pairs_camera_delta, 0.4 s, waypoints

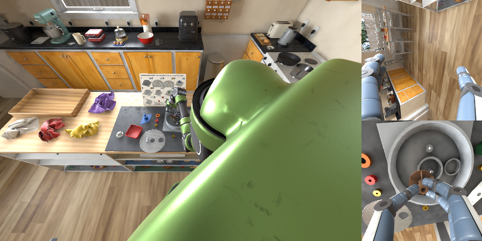R -62 -58 997, 8 56 82, 100 0 -10, 7, tips 0 -12 144, 12 10 146, -12 13 147. L -545 516 442, -82 25 52, 57 51 65, 126, tips 0 75 145, 12 -74 147, -12 -74 147. Base. Head -54 56. Camera 922, 0 -56 -83

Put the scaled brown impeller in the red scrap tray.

R: position x=-171 y=+46 z=-25 rotation rx=-0.1 ry=+0.0 rz=+0.1 grip=-7 thumb thumb_x=+0 thumb_y=+11 thumb_z=-4 index index_x=+0 index_y=-7 index_z=-3 middle middle_x=+0 middle_y=-12 middle_z=-5 | L: position x=-1 y=+0 z=+0 | base forward=+0 left=+0 turn_left=+0.0
